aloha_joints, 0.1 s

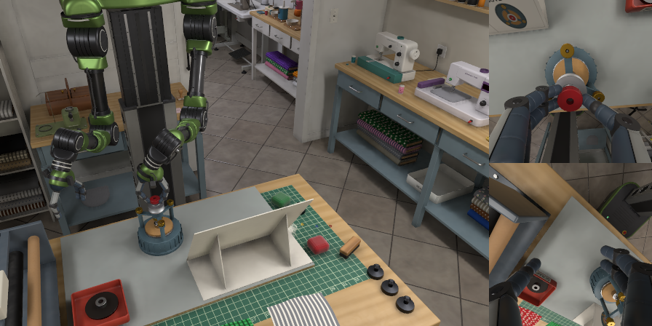R joints 25 0 122 -14 -85 -162, 442 -421 1071, -1 0 -100, -68 73 1, 90, tips 0 -54 146, 12 53 146, -12 53 147. L joints -34 26 84 36 -92 119, 512 -141 1055, 1 1 -100, -21 -98 -1, 27, tips 0 23 145, 12 -21 146, -12 -21 147. Torso joints 779. Base. Camera 1696 -335 1971, -76 35 -55, 42 91 0
[-0.586, 0.447, 1.472, 0.628, -1.614, 2.069, 0.22, 0.000, 0.023, 0.145, 0.012, -0.021, 0.146, -0.012, -0.021, 0.147, 0.441, -0.007, 2.138, -0.244, -1.478, -2.820, 0.71, 0.000, -0.054, 0.146, 0.012, 0.053, 0.146, -0.012, 0.053, 0.147, 0.779, 0.000, 0.000, 0.000]

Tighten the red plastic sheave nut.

[-0.579, 0.551, 1.302, 0.724, -1.903, 1.615, 0.10, 0.000, 0.012, 0.141, 0.012, -0.013, 0.144, -0.012, -0.012, 0.144, 0.441, -0.008, 2.140, -0.244, -1.479, -2.820, 0.71, 0.000, -0.054, 0.146, 0.012, 0.052, 0.146, -0.012, 0.053, 0.147, 0.779, 0.000, 0.000, 0.000]
